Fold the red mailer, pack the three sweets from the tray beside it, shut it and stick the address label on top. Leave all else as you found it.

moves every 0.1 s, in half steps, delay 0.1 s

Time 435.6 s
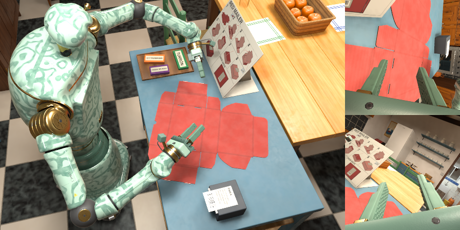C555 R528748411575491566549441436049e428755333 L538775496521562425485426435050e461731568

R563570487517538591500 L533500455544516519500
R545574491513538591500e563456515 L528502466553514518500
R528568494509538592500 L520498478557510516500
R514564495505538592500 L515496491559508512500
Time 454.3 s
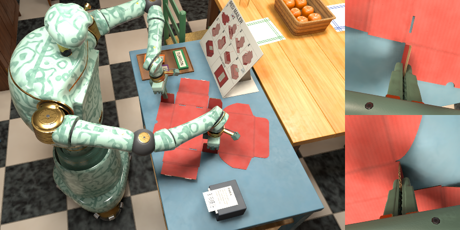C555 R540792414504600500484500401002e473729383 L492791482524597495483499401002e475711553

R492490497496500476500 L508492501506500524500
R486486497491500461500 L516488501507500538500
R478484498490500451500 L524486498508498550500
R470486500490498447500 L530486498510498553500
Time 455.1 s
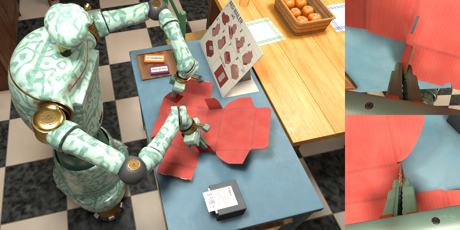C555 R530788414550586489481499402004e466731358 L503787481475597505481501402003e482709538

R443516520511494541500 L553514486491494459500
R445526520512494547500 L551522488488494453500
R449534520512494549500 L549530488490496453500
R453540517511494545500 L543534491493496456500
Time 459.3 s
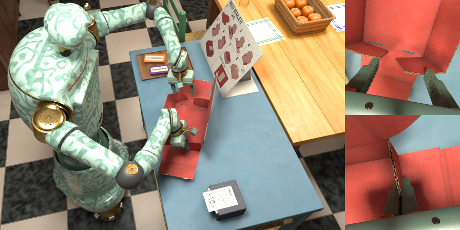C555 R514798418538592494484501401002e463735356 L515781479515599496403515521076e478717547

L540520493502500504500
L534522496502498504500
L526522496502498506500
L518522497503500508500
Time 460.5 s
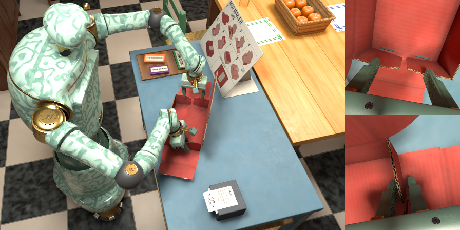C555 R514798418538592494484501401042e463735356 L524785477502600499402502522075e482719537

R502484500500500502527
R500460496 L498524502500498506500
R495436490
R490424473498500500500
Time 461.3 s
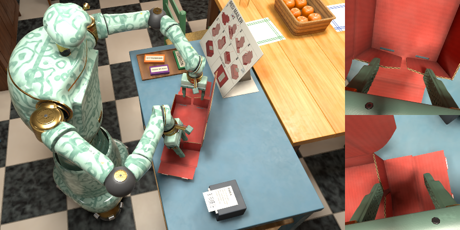C555 R508781401541591489483496402069e456724342 L523785477501600499402502521074e482719537

R470528388488504495500
R470526392487504493500
R472528398487502493500
R478538415490502495500
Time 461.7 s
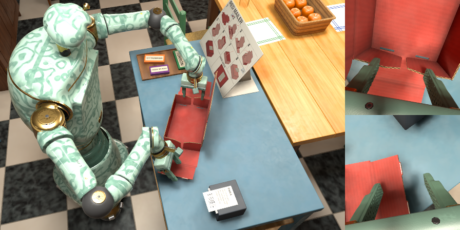C555 R501786378545587480480488403069e439726328 L523785477502600499402502521074e482719537

R483550439492502497500
R492554467
R499548490
R505530508
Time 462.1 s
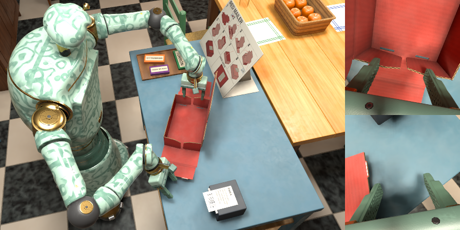C555 R498797369546586477479485403069e433730325 L523785477501600499402502521074e482719537

R505510518
R508492521504500500500
R508480523510500497500
R508478523514500497500
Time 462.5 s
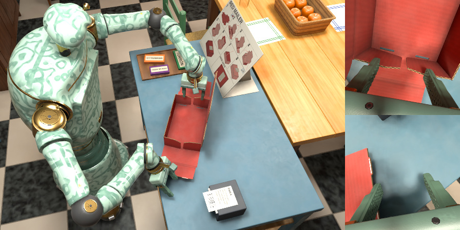C555 R499796373547586480479489403069e435731326 L523785477501600499402502521074e482719537

R508480525514500499500e504484498
R508476531514500499500e506486500
R511470539514500497500e510490503
R512460547
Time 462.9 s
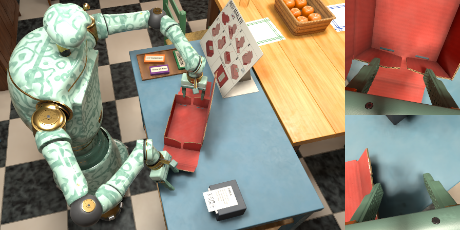C555 R500790379549586489479499402069e436728326 L523785476501600499402502521074e482720537

R514452555
R517450565
R517452573
R520462579
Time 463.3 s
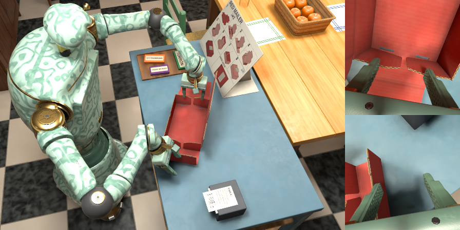C555 R503779392549586489479500402069e447725333 L523785476501600499402502521074e482720537

R520474585
R520486587
R520498587502500500500
R520516583
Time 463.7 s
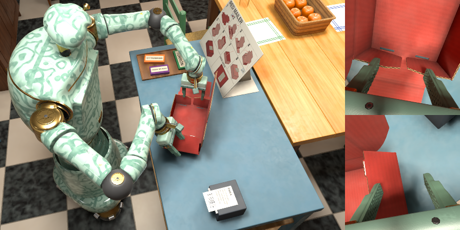C555 R507776410549586489479500402069e460723347 L523785476501600499402502521074e482720537

R517532573
R512544553
R508548531
R505550512
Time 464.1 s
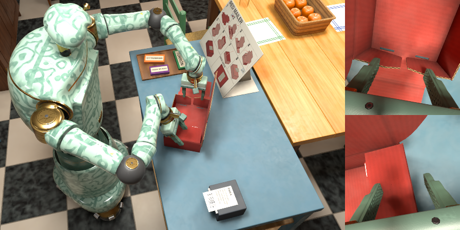C555 R509783423549586490478501402069e466728358 L523785476501600499402502521074e482720537

R502550500
R499548490
R499540484
R501524488
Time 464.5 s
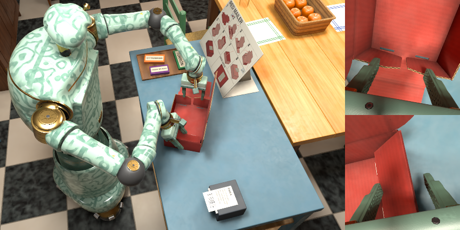C555 R509793422550586490479501402070e465734358 L523785476501600499402502521074e482720537

Re500496498
hold
hold
hold
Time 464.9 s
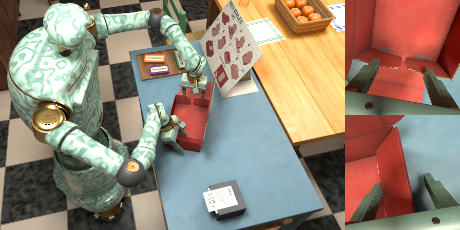C555 R509794421549586490479501402070e464734357 L523785476501600499402502521074e482720537

R504504496490500499460 L498516504
R508504493482500495460 L498508504502500506500
R507504491477500494462 L498506504
R503504490477498494500
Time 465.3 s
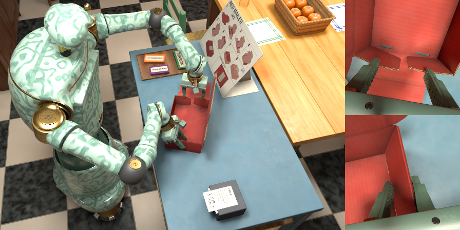C555 R510794420552584482479491403031e466733361 L524784477500600500402500522076e482719537

R505506490479500493500
R505510492479500493500
R506516494486502495500
R506522494492502497493
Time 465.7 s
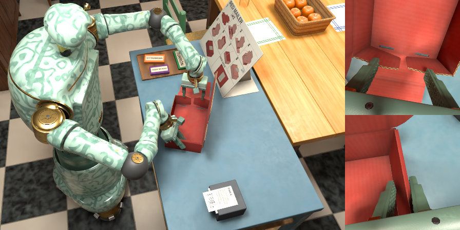C555 R510794418555579473480481404024e468733364 L523784477500600500402500522076e482719536

R504532496496502498504
R504538498
R502538500
R500534498496502502500
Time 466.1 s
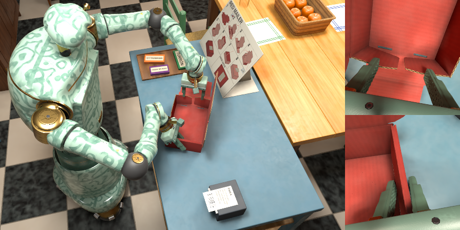C555 R511797418556578473480481404022e467735364 L523784477500600500402500522076e482719536

hold
hold
R504528500
hold
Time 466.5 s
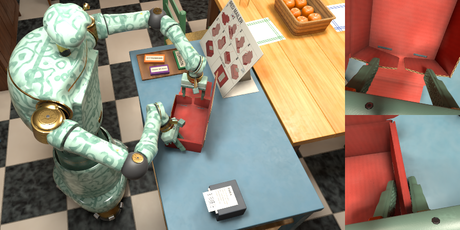C555 R510798418554580472480480404022e467735365 L523785477500600500402500522076e482719536

hold
R504528498498500494510
hold
hold
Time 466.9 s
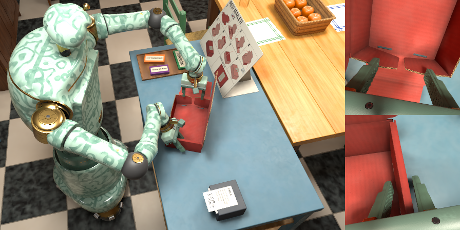C555 R510799418554580473480480404032e467736365 L523785477500600500402500522076e482719536

hold
R504512496
R504496496496502494490
R504474500
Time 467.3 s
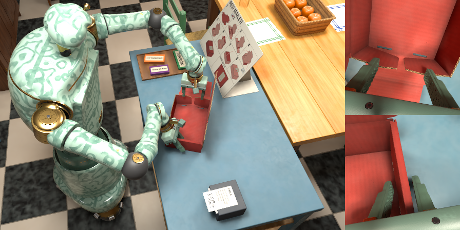C555 R510798418553580472480480404023e468735365 L523785477500600500402500522076e482719537

R504450504
R498432506500502502500
R494426506501504514500
R487436509503510534500
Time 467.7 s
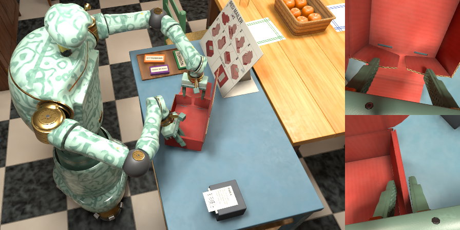C555 R510785419550582471480479404022e469727365 L523785477499600500402499522076e482719536

R479450512506512548500
R485472509505508536500
R492490505
L498504498
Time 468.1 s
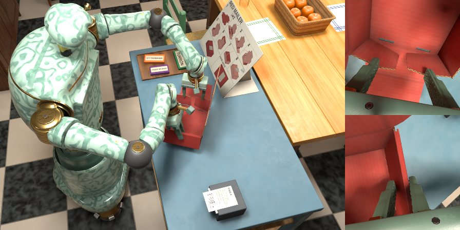C555 R507778420528592471479477405023e471720367 L523785477499600500402499522076e482719536

hold
hold
hold
R500502502
hold
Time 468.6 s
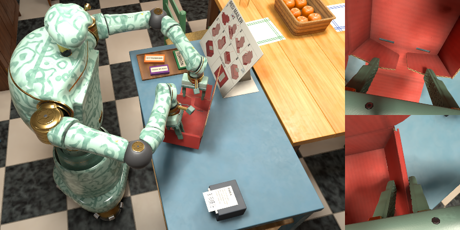C555 R507779421528591471479476405023e471720367 L523785477499600500402499522076e482719536

R502502500
hold
R500500500
hold
R498506500502500500500
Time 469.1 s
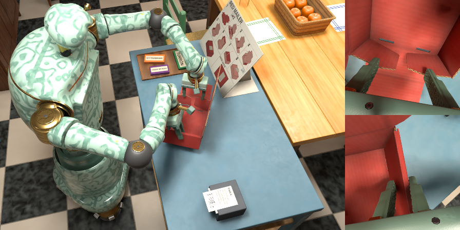C555 R507779421528592471479476405023e471720368 L524785477499600500402499522076e482719536

R498516500508500499500
R500526500512500497500
R500534500516498497500
R500538500518498497500
